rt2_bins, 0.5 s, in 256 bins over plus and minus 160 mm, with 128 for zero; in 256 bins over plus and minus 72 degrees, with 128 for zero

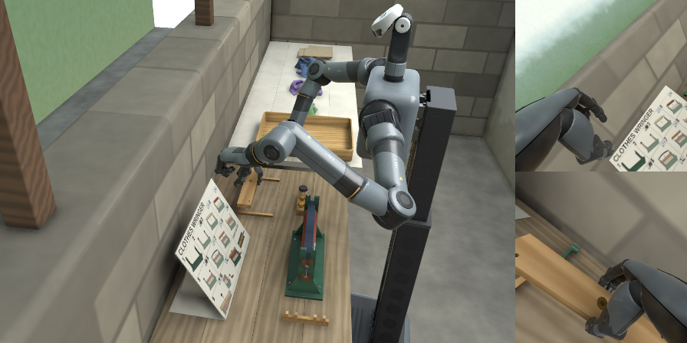R 570 -114 79, 0 0 -100, 99 13 0, 52, tips 17 12 124, 27 80 125, 6 81 124, -16 81 121. L 446 499 502, 26 -7 -96, -93 23 -27, 18, tips 17 -22 123, 26 -70 125, 6 -43 74, -13 -40 67. Base. Camera 68 1548 1225, 23 -81 -53, -96 -29 2

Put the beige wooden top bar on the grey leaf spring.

0 105 163 155 129 128 127 156 128 128 128 128 128 128 128 128 128 128 128 128 128 128 128 128 128 128 205 128 128 128 128 128 128 128 128 128 128 128 128 128 128 128
